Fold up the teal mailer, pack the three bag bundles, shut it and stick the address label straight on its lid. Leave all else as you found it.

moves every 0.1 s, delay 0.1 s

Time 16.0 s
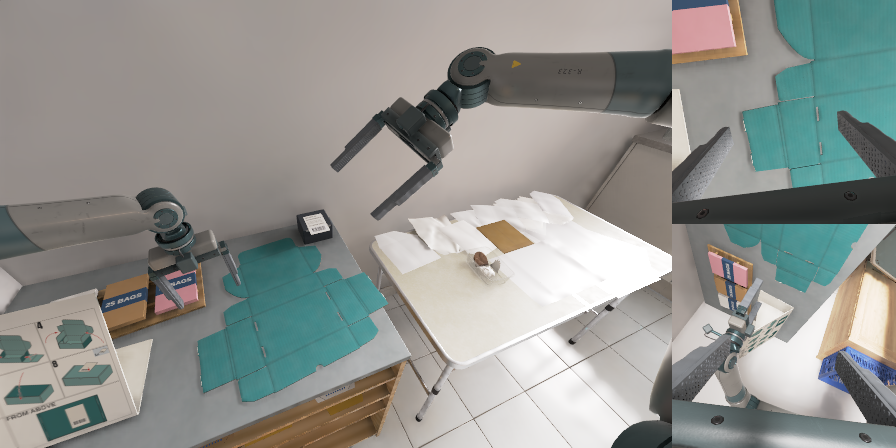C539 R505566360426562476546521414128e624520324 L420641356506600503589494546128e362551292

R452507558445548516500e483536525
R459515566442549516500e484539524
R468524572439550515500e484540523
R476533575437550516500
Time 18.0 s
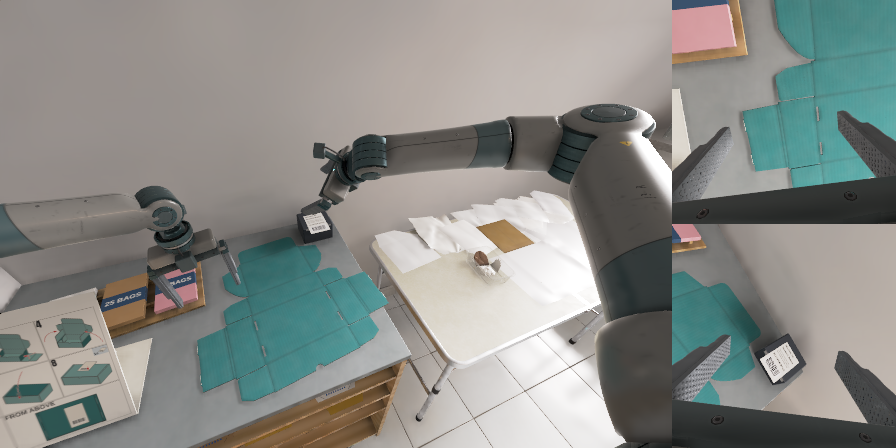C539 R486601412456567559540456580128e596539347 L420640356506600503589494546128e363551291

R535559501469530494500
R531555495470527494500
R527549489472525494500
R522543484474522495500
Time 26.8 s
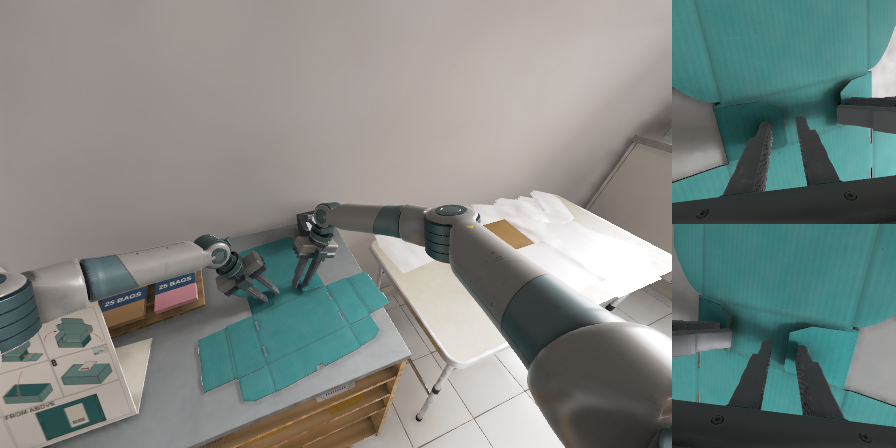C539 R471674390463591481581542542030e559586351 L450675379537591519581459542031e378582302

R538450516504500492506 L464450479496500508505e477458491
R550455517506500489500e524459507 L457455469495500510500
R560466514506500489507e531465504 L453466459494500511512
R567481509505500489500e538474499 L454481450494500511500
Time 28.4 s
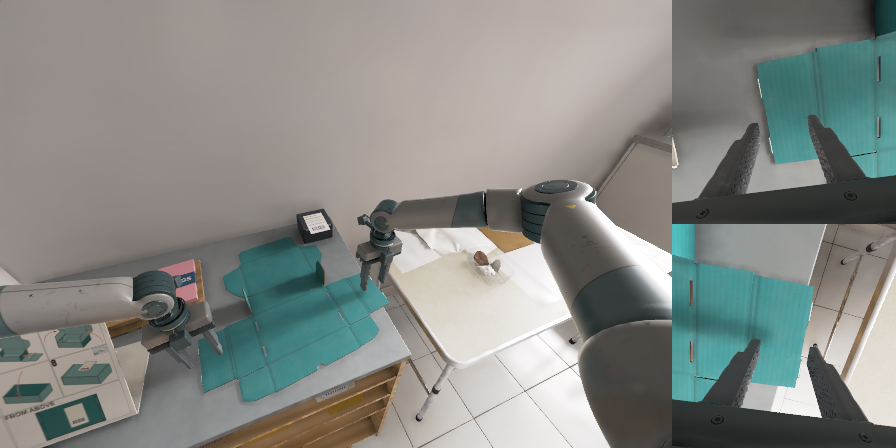C539 R530671387495600497589506546058e599570346 L418671329505600503589494545059e354566281

hold
R500511499 L501512499
R500523499e490512502 L503524499
R499526499 L503527500
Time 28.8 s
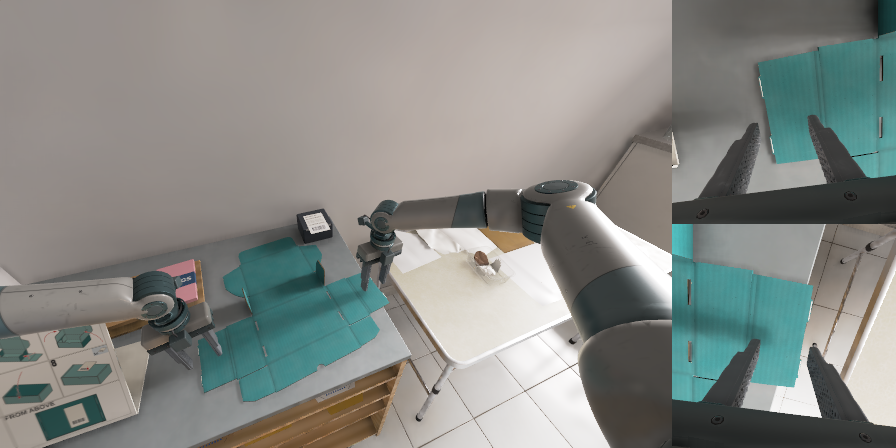C539 R530672387495600497589505546058e599570346 L418672329505600502589495546059e354567280

R499520499 L504520501
R496510497 L505510502
R494502496 L507503502
R493499495 L508500502
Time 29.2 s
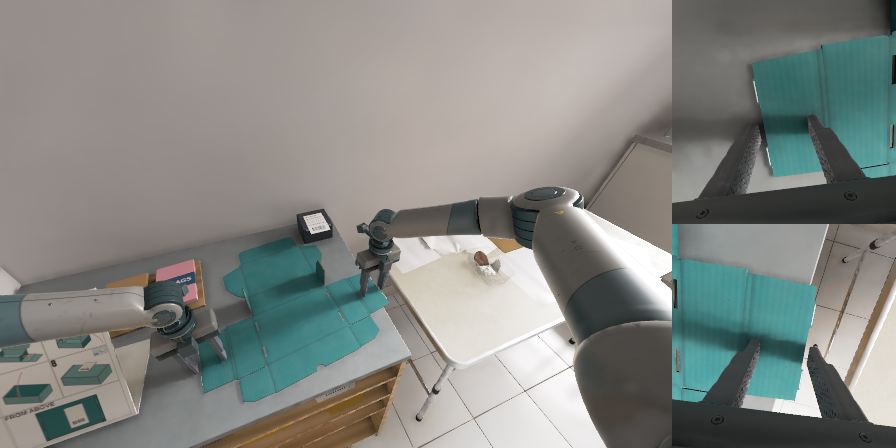C539 R530680387495600497589506546058e597574346 L419680329505600502589495546059e356571282

R494498496501500499500 L508499502500500500500
R496496497503500496500 L506497502498500504500
R496492497504500492500 L505493501496500507500e517494522
R495485496 L506486502e516490521
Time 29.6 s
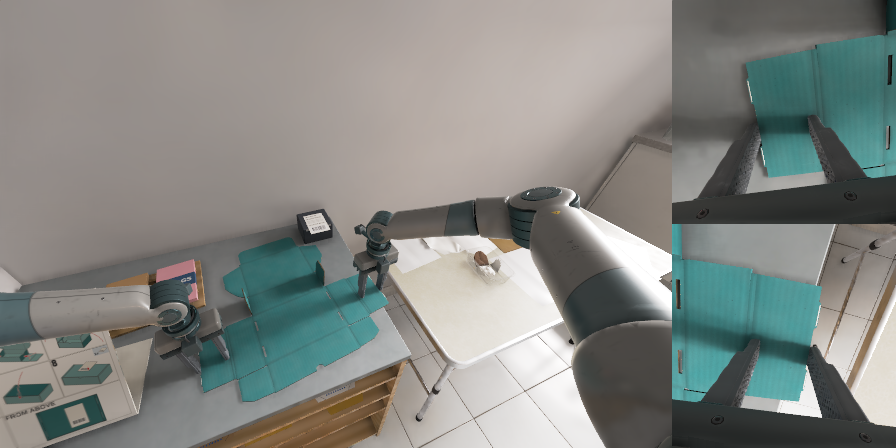C539 R528679386497600498589503546059e595574347 L420680330503600501589497546059e358572284

R493479495 L508480503e509485514
R490475494499499501500 L510474505501500499500e503485506
R487473492498499504500 L513472505502500497500e500487502
R486475492498499505500 L514473506503500495500
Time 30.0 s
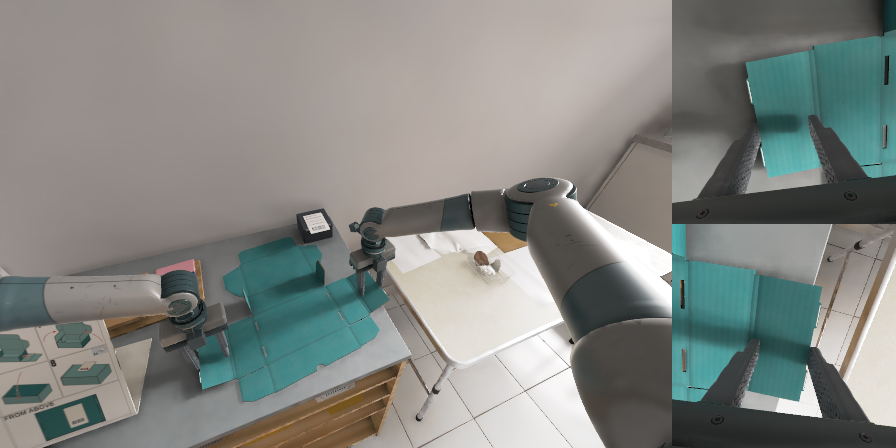C539 R528674386504600502589496546059e593569348 L421675330497600498589504546060e361567289

R488479493497500506500 L513477505503500494500
R501485499497500507500 L500484499504500493500
R515492507496500508500 L486492492504500492500
R521507510496500508500 L479507488505500492500
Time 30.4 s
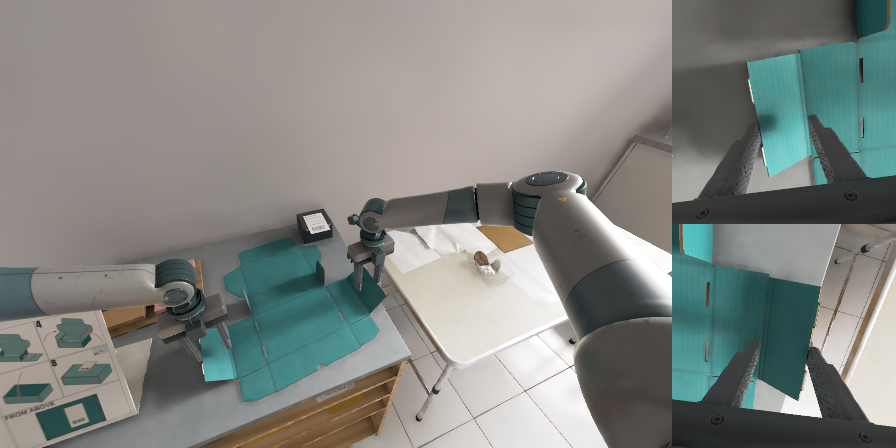C539 R525667385499600499589501546058e595567348 L423668332501600500589499546059e359564288

R519521508496500509500e514517492 L481520489505500491500
R510528504496500509500 L489528493505500491500
R503528501496500509500 L497528498504500491500
R495520497496500508500 L505520502504500492500
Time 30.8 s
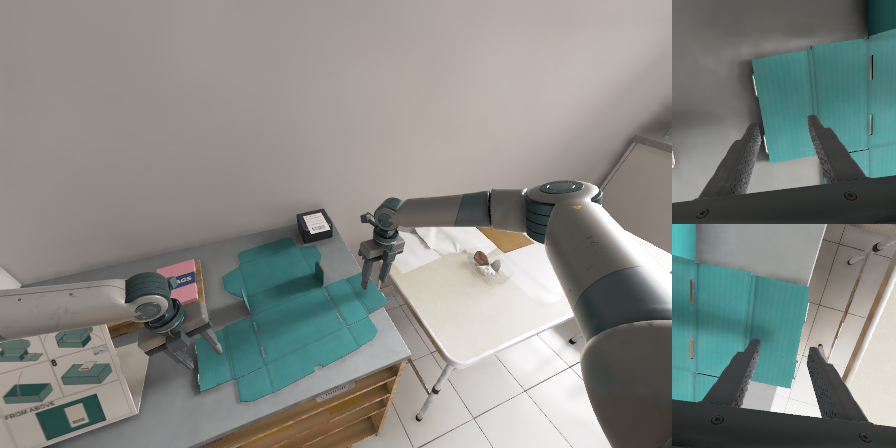C539 R530672387490599495588511546058e601571345 L418672329510599505588489546059e352568277

R490509493497500507500 L512509505504500494500e501509499
R487493492498500505500 L514493506503500495500e501499502
R486479491498500504500 L515479506503500496500e501490504
R481470489498500504500 L520469509502500496500e502486507
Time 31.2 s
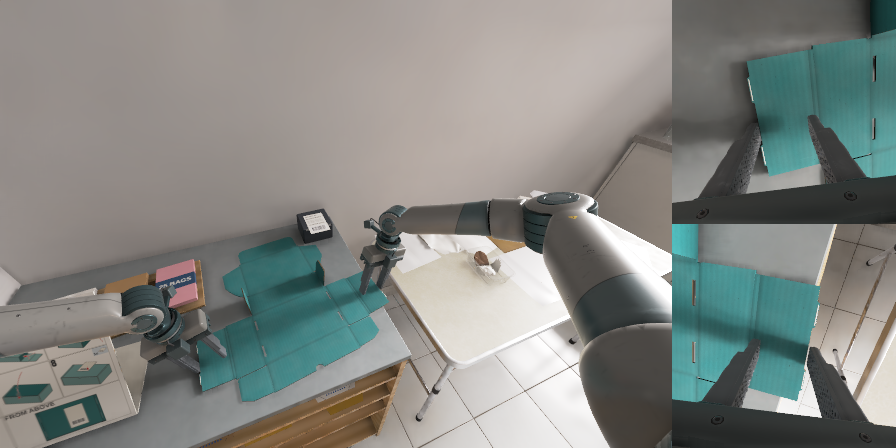C539 R528676386483598491587520545059e601575344 L420677330517598508587481545059e351571274

R473466485 L528465513503500496500
R464470480498499505500 L536468518503501495500
R458477477497499505500 L543475521503501494500
R455488476 L546485523
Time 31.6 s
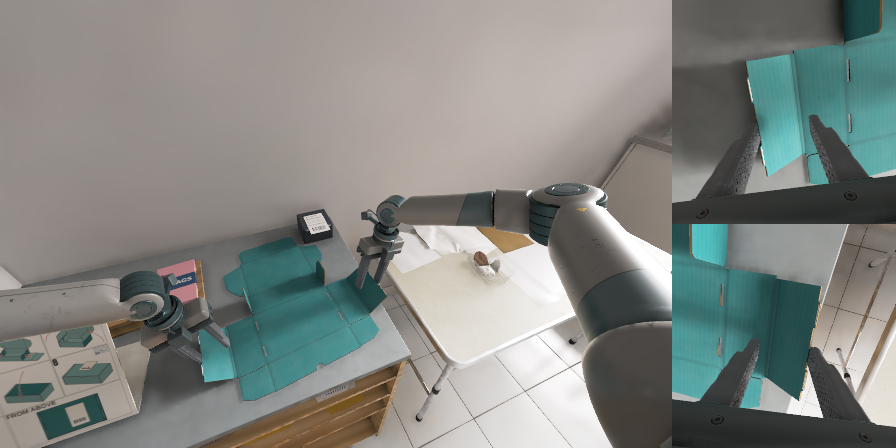C539 R524666385482598491587520545060e602570346 L424667333518598509587480546061e352566278

R456498476e480504508 L545497522
R461506479e481506507 L541506520
R470510483e483506506 L531511515501500497500
R495507496501500498500 L505508502499500502500
